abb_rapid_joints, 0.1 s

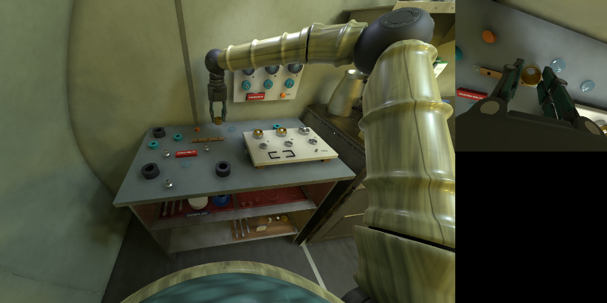R joints 127 23 57 87 -55 -78 49, 806 -60 93, 0 1 -100, 0 -100 -1, 37. Torso joints 399. Base. Head -8 40. Camera 135 -12 437, 76 -11 -64, -14 -99 0
MoveAbsJ [126.8,23.4,56.7,86.7,-54.7,-77.8,49.2], vmax, fine, tool0;
g_MoveTo 37.3;
Set_torso [399.0];
Set_base [0.0,0.0,0.0];
Set_head [-7.9,40.1];

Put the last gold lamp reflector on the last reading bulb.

MoveAbsJ [128.3,25.3,57.0,86.9,-54.3,-79.6,47.8], vmax, fine, tool0;
g_MoveTo 34.4;
